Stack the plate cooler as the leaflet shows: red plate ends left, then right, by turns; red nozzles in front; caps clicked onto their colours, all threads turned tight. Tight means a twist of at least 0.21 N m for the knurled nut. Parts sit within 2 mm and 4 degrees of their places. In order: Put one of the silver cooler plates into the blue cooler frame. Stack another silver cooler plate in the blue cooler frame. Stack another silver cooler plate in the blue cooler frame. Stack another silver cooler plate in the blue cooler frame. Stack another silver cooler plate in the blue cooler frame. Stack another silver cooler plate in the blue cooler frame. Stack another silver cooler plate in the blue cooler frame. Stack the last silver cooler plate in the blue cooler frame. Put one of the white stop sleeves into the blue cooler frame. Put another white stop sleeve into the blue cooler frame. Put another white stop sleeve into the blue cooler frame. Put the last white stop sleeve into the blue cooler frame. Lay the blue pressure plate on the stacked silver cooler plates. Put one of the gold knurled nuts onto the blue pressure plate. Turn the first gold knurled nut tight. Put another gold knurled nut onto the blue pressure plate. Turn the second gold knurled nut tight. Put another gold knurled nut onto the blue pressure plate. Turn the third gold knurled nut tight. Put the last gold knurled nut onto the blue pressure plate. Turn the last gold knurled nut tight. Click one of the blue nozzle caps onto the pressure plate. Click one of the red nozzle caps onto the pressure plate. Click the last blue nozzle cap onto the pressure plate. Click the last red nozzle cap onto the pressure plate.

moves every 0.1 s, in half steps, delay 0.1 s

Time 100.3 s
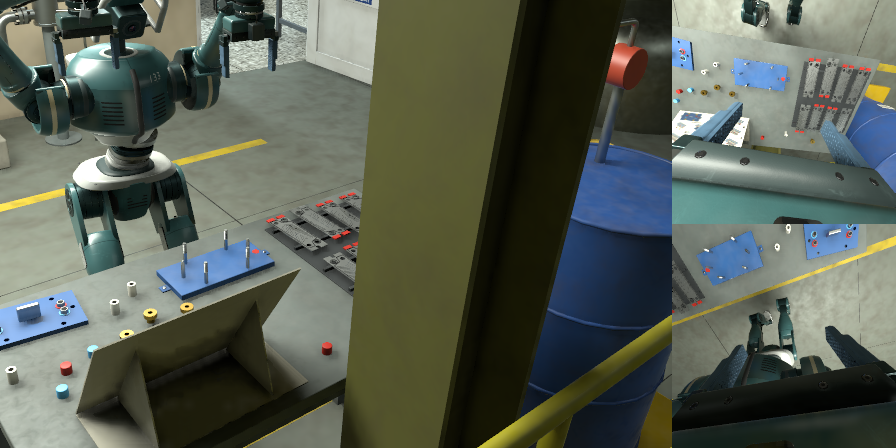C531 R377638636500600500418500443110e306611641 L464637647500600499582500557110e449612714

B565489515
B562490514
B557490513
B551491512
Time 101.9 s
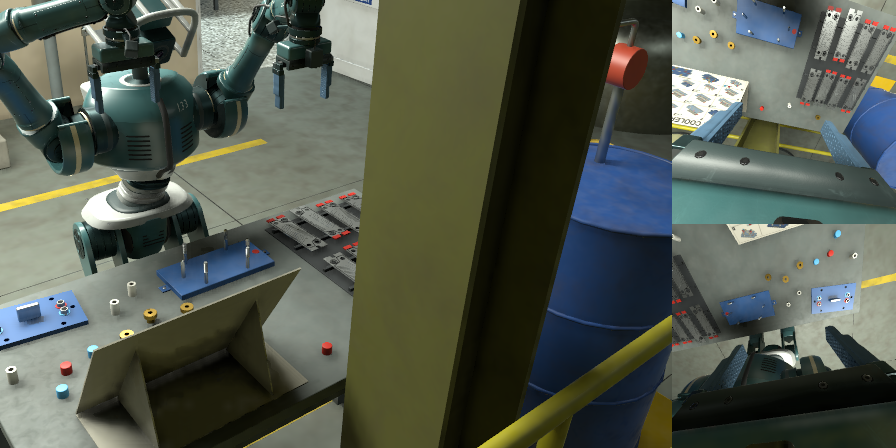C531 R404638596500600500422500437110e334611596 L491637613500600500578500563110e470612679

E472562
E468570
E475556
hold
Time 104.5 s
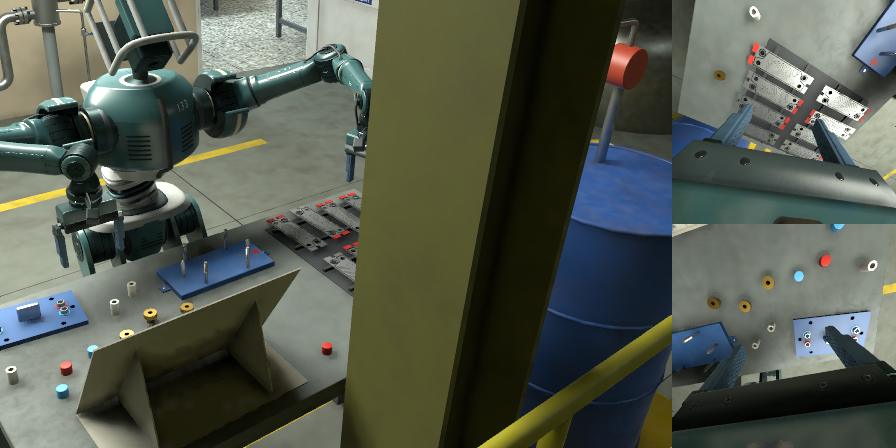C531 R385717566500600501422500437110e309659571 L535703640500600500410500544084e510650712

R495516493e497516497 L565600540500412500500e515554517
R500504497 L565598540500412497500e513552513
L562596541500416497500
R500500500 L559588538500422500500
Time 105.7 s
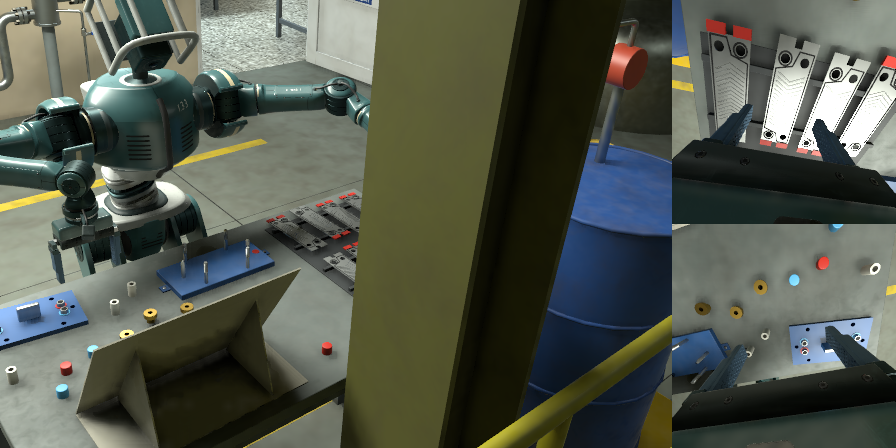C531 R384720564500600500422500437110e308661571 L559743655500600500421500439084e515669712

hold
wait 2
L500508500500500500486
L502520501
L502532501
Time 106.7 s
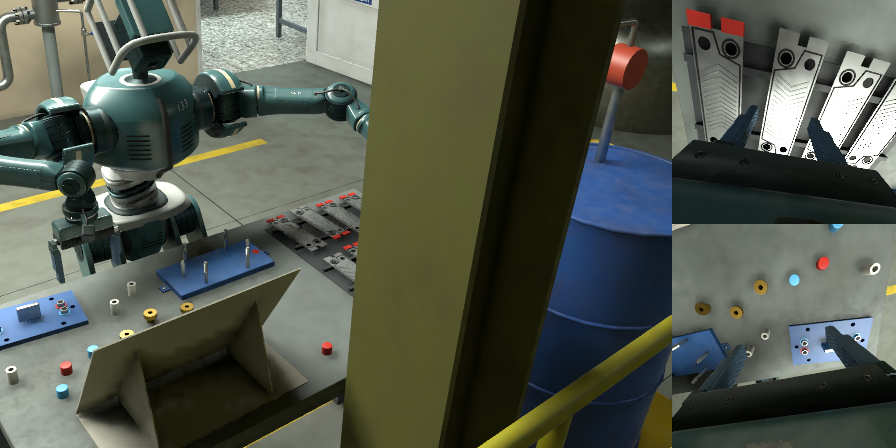C531 R384720564500600500422500437110e308661571 L559753655500600500421500439070e515673711

L500524500
L500514500
hold
L500500500
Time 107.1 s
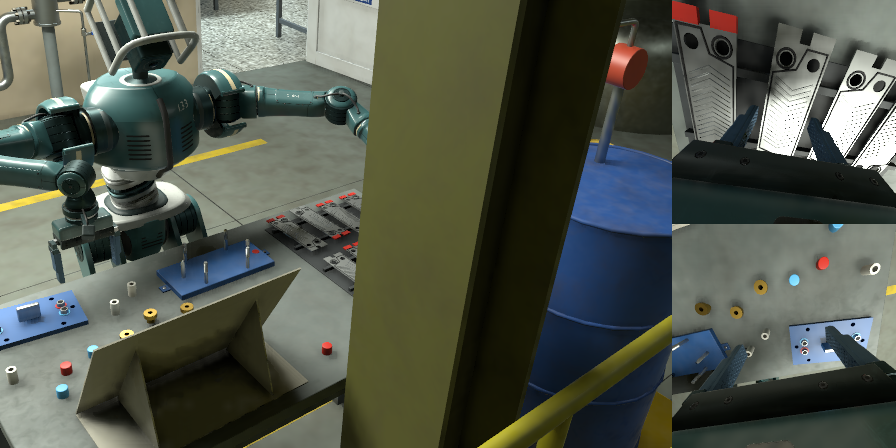C531 R384720564500600500422500437110e308661571 L559757655500600499421500439070e515674710

hold
hold
L500500500500500500483
hold
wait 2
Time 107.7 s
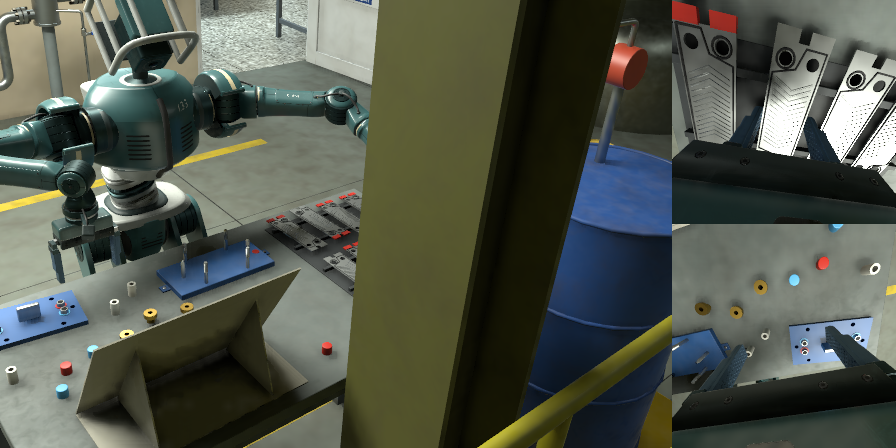C531 R384720564500600500422500437110e308661571 L559757655500600499421500439057e515674710

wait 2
L500492500
L500478500
L497454500
L491432498500502500500
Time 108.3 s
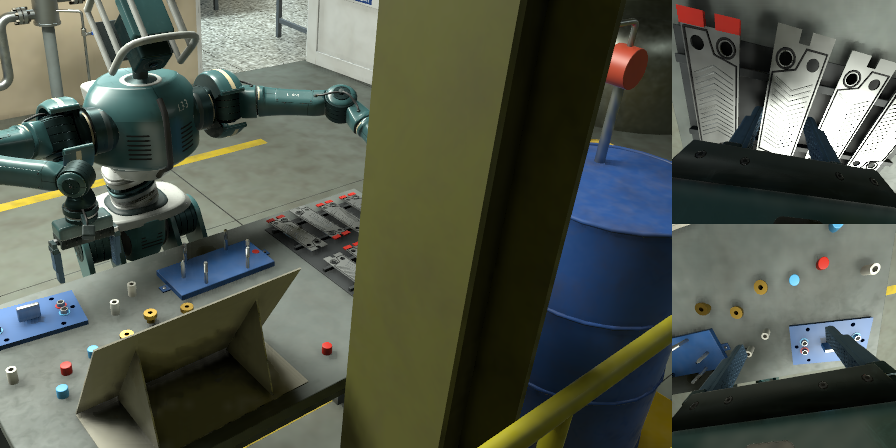C531 R384720564500600500422500437110e308661571 L559752655500600499421500439057e515672712

L474432494500510500500
L448454488502520501500
L420474481502530501500
L394486475502540501500e495482522
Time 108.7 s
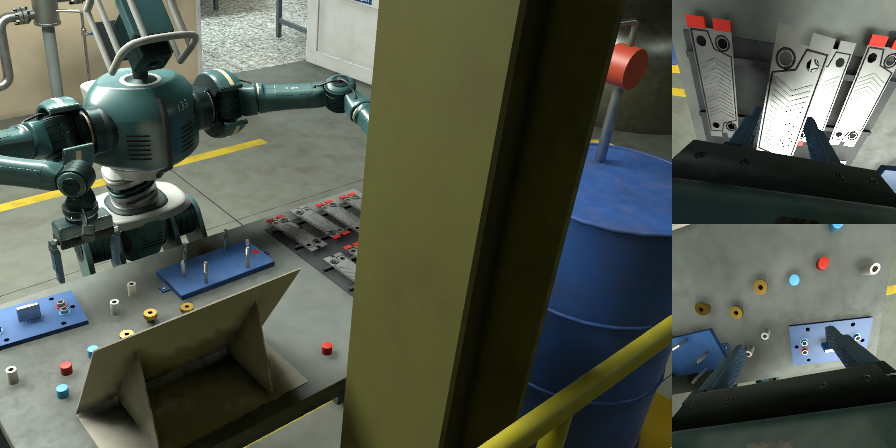C531 R384720564500600500422500437110e308661571 L545740652501600500411501454057e514668718

L375492473500546500500e496482515
L366496471500550503500
L368496472500550503500
L366494471500550503500
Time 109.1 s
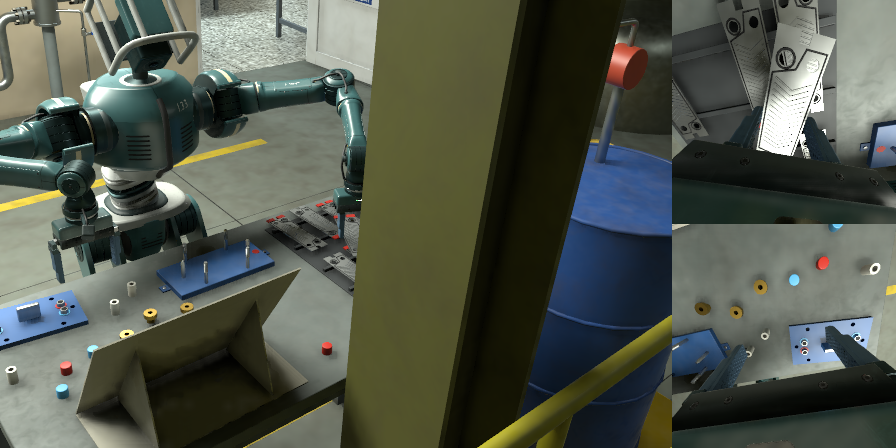C531 R384720564500600500422500437110e308661571 L516739646501600500401501490057e513665719

L365494470499550502500
L368494469502550501500e502482447
L368494469502550501500e499476429
R500500500 L368494469500548503500e495478421
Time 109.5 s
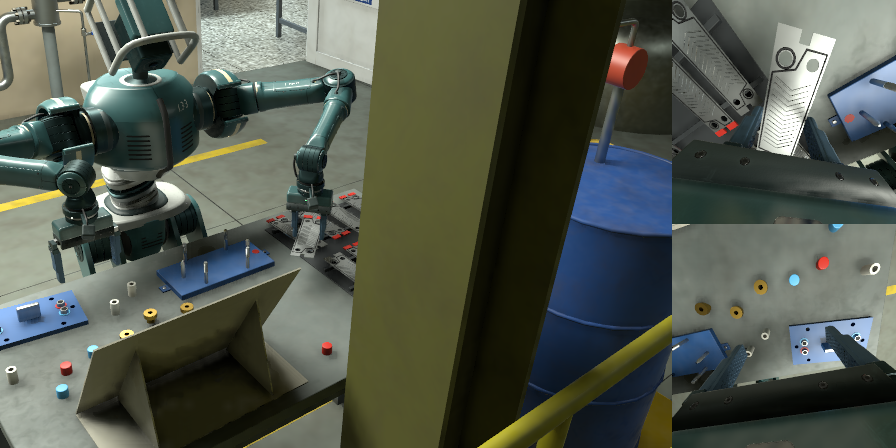C531 R384720564500600500422500437110e308661571 L491738640501600500403501523057e514661708

L365494470500550503500
L366494471499550502500
L369494471499548502500
L371494472502548501500e460486385
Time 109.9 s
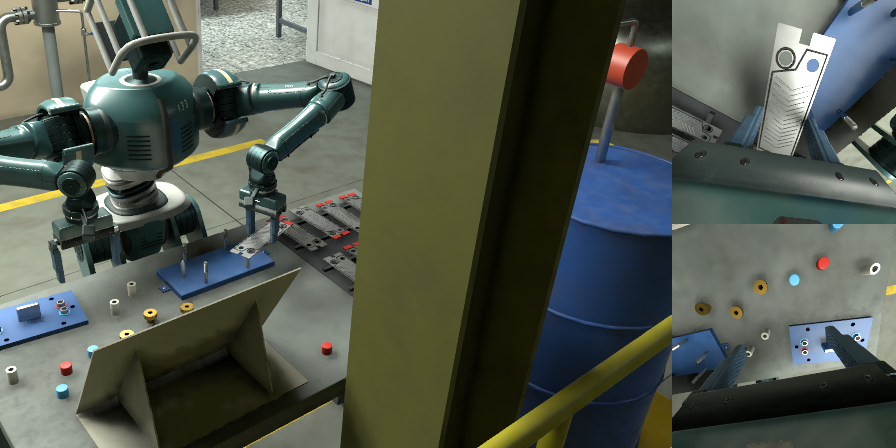C531 R384720564500600500422500437110e308661571 L461737634501600500418501557057e510658686

L387496475502542501500e454488395
L411500479499532502500
L440508488499522502500
L471514492499512502500
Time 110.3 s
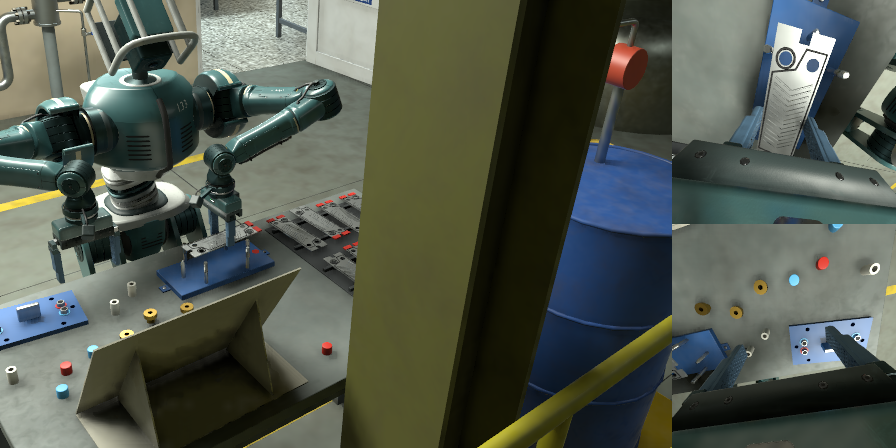C531 R384720564500600500422500437110e308661571 L441737630501600500436500577057e501657668

L490516497
L498512499
L500506500
hold
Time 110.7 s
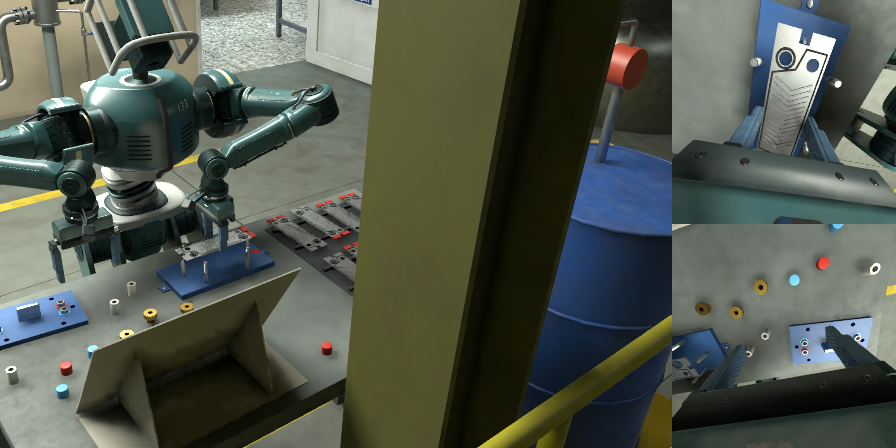C531 R384720564500600500422500437110e308661571 L440740630500600500437500578057e500659666

hold
L500500500
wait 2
L500504500
L499508502
L499514502
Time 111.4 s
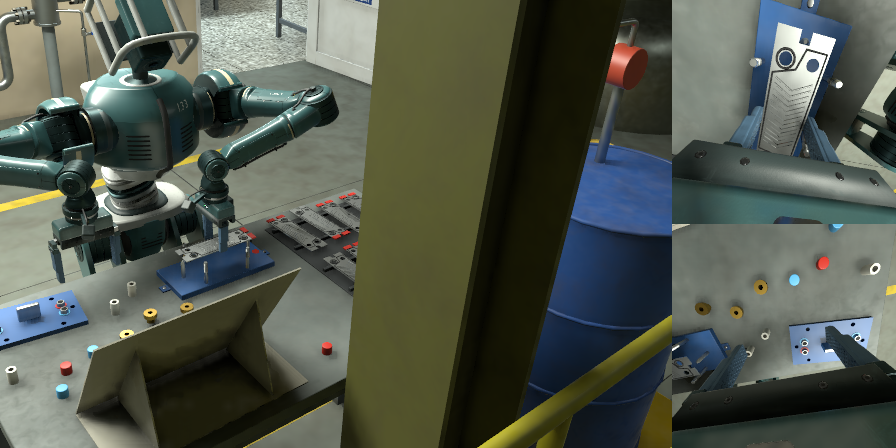C531 R384720564500600500422500437110e308661571 L440741630500600500437500578057e500659666

L499516504500502500500
L500516503
L500516500
L500522500
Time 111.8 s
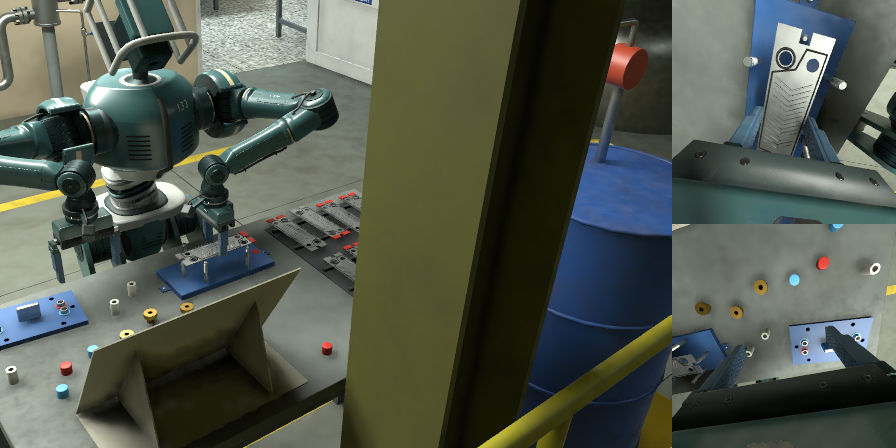C531 R384720564500600500422500437110e308661571 L440745630500600500438500578057e500661665

L500530500
L500536500
L500540500
L502534501
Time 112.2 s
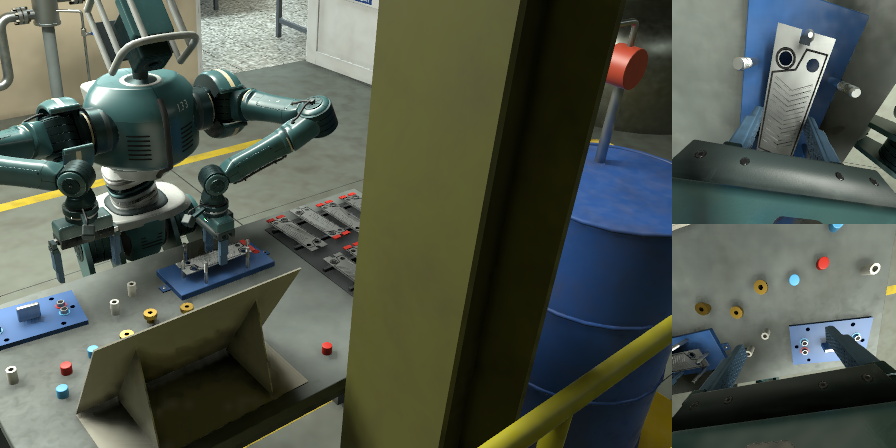C531 R384720564500600500422500437110e308661571 L440753630500600500438500578057e500666663

L499526502e496508492
L500514500e497500495
L500504500e497500497
Le502500501
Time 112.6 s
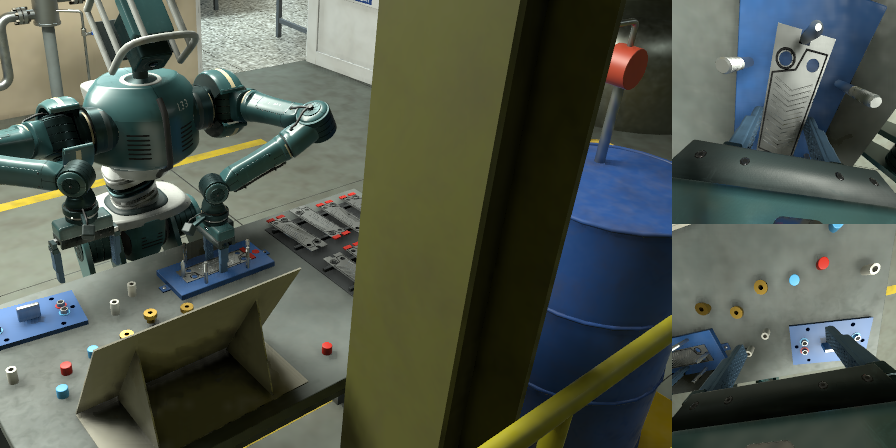C531 R384720564500600500422500437110e308661571 L440756630500600500438500578057e499668662

hold
hold
L500500500501500498510
hold
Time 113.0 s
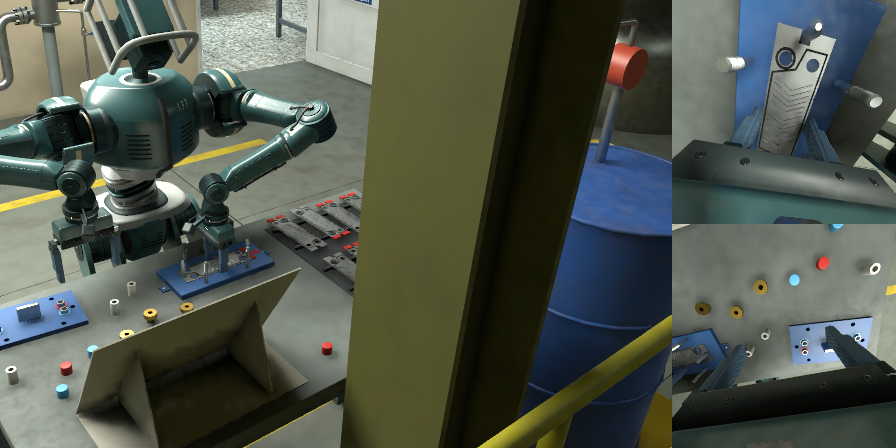C531 R384720564500600500422500437110e308661571 L440756630501600500438500578062e499668662

L500500500500500500500
hold
L500498500
L500484500
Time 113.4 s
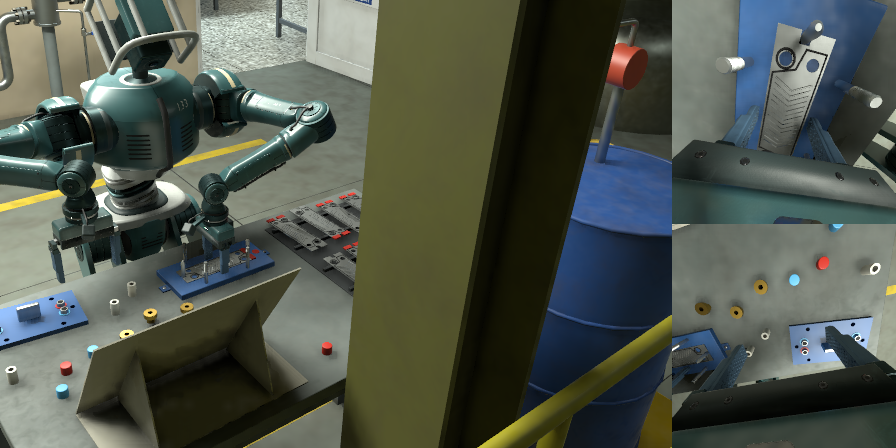C531 R384720564500600500422500437110e308661571 L440755630500600500438500578067e499668662

L500466500
L500438500
L504418501500504500500
L521424509500516500500
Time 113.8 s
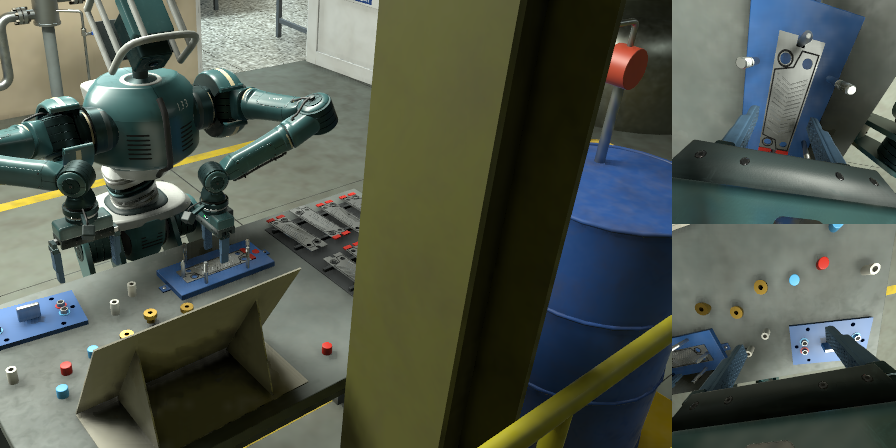C531 R384720564500600500422500437110e308661571 L440743630500600500438500579067e500660665

L542444521502532501500
L570470534502552501500
L591490546502568501517
L601500559502578501500e543508628
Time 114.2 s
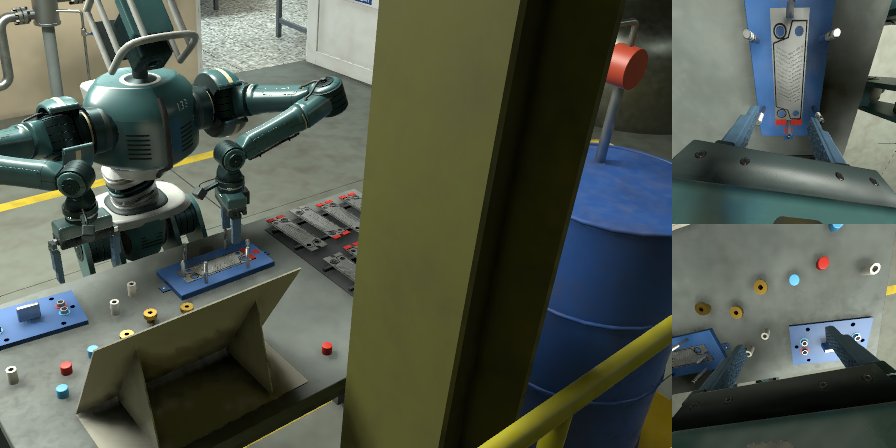C531 R384720564500600500422500437110e308661571 L454735637500600500471500596071e509658684

L602500571500584500500
L594500584500584500500
L587500596501584498500
L576500603501580498500
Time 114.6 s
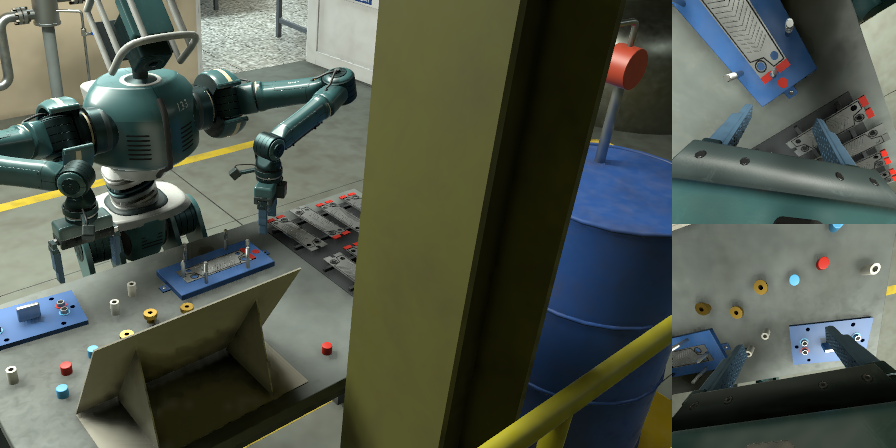C531 R384720564500600500422500437110e308661571 L475735655500600500533500595084e513663718

L567500604501574498500
L553506587503560500500
L539514563503544500500
L525526536501526498500
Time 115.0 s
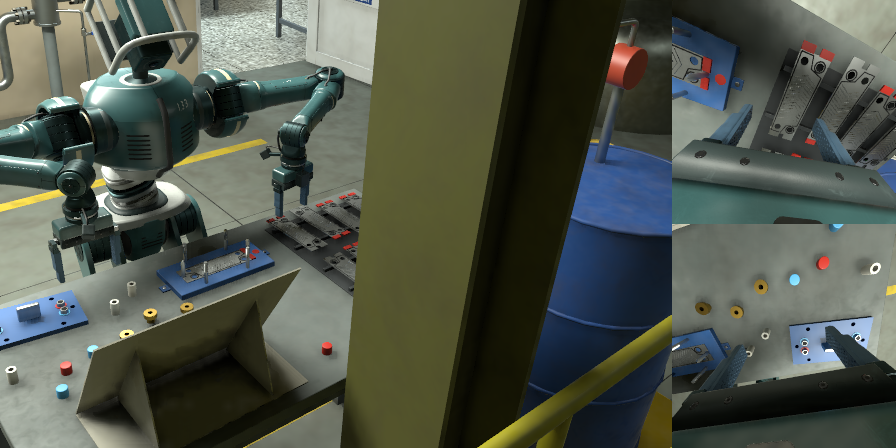C531 R384720564500600500422500437110e308661571 L488737675500600500573500569084e505673747

L510536516501512498500
L503530505
L502518501
hold
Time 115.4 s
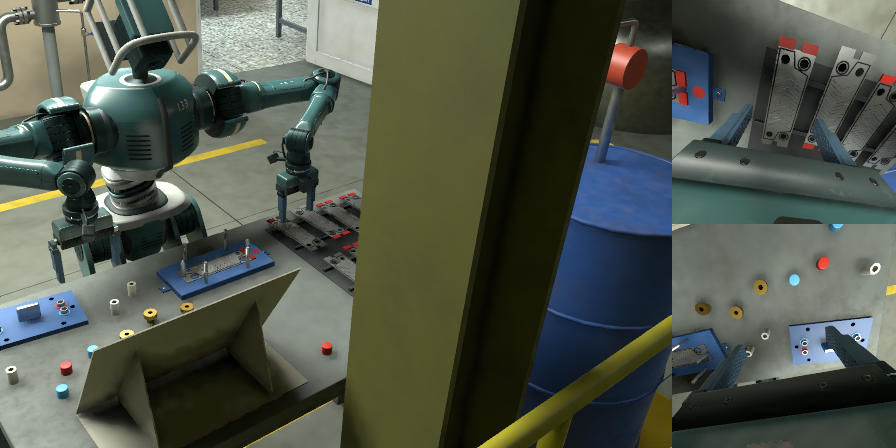C531 R384720564500600500422500437110e308661571 L489743676500600500575500566084e504675749

hold
hold
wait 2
L501510498500500500485
L501522498
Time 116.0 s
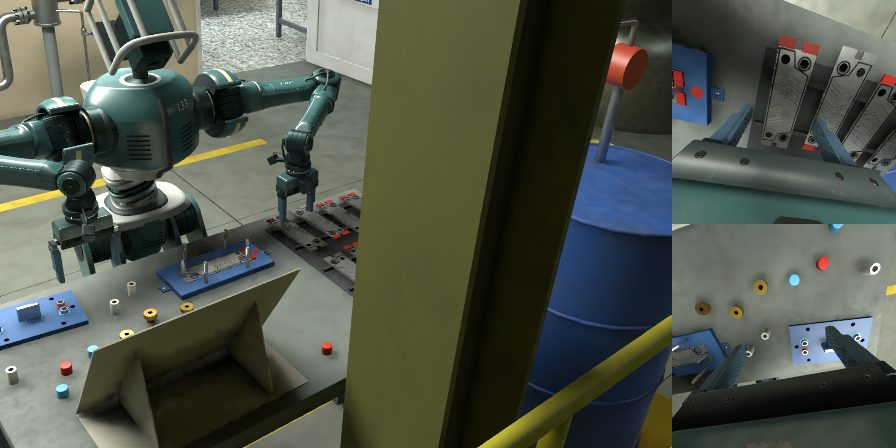C531 R384720564500600500422500437110e308661571 L489743676500600500575499567084e504675748

L502534501
L502542501
L501538498499500502500
L501532498
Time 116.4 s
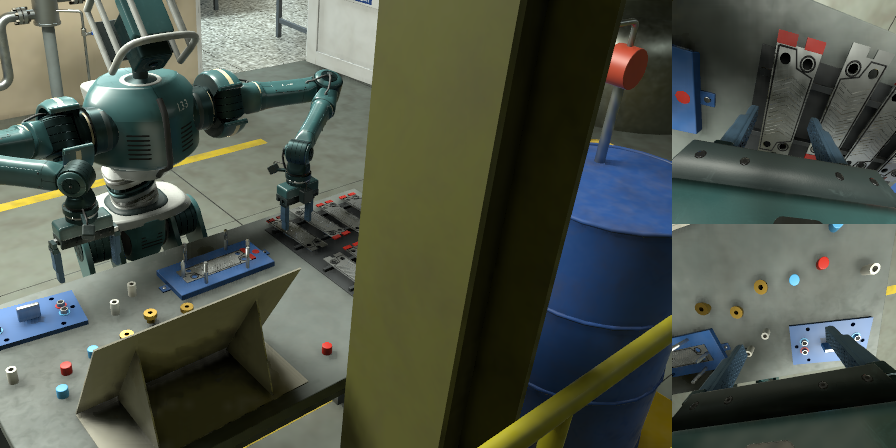C531 R384720564500600500422500437110e308661571 L489752676500600500575500567069e505676746

L500526500
L499522502
L500514500
L502506501
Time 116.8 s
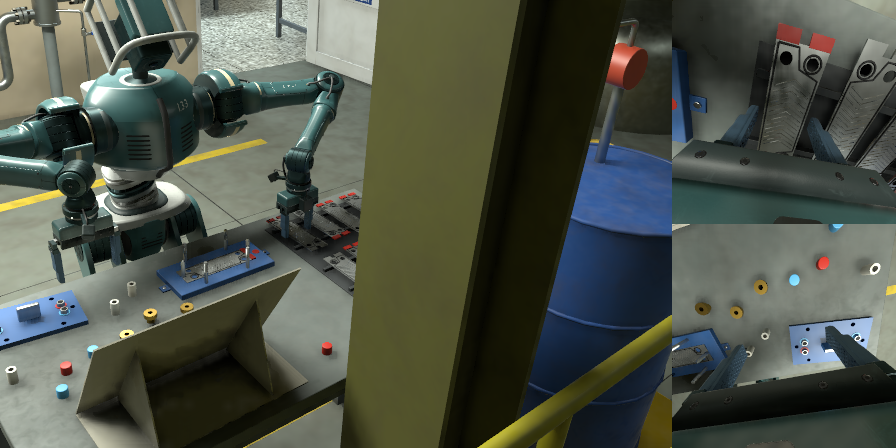C531 R384720564500600500422500437110e308661571 L489756676500600500575500567069e506676745

hold
L500500500
hold
hold
L500500500500500500483
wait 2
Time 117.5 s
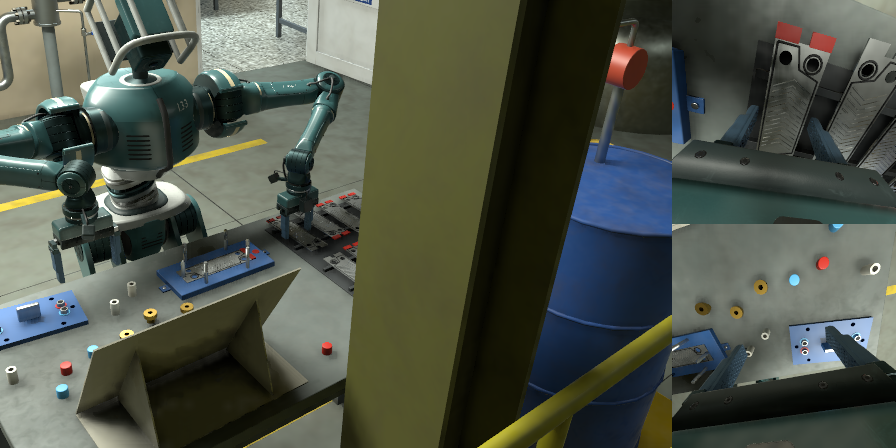C531 R384720564500600500422500437110e308661571 L489757676500600500575500567064e506676745

hold
hold
hold
L500492500
L500478500
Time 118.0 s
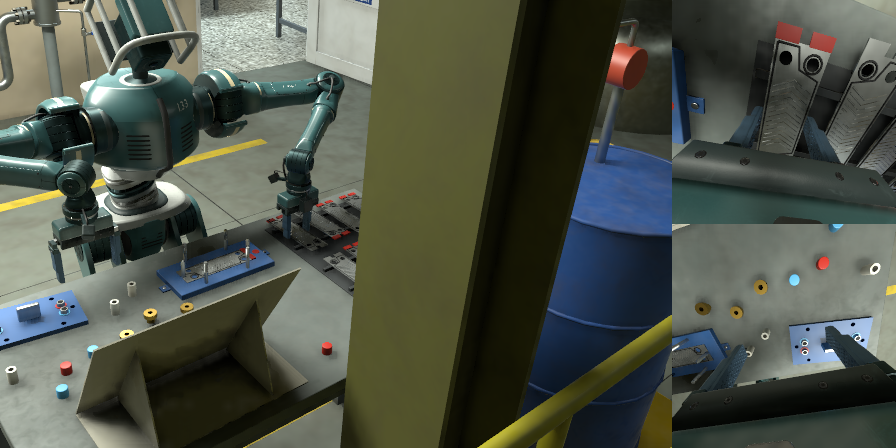C531 R384720564500600500422500437110e308661571 L489755676500600500575500567057e506676745

L498452499
L500422497
L493416489500494500500
L483428473500482500500
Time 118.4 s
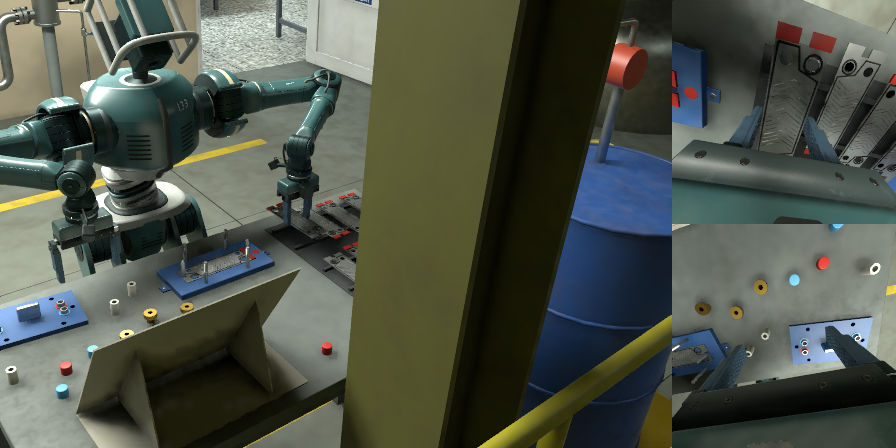C531 R384720564500600500422500437110e308661571 L488742675500600499573501568057e504675748

L468454448501464498500
L451480421501446498500
L436494404500434500500
L428498395499426502500
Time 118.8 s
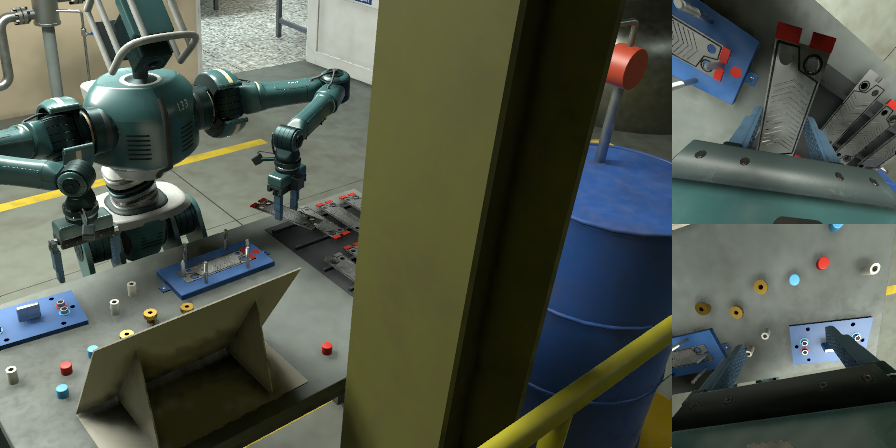C531 R384720564500600500422500437110e308661571 L476735657501600501537499593057e513667724

L419500400497422500500
L407500409497416500500e493480344
L398500422497416500500e475482350
L395500435497416500500e460486362
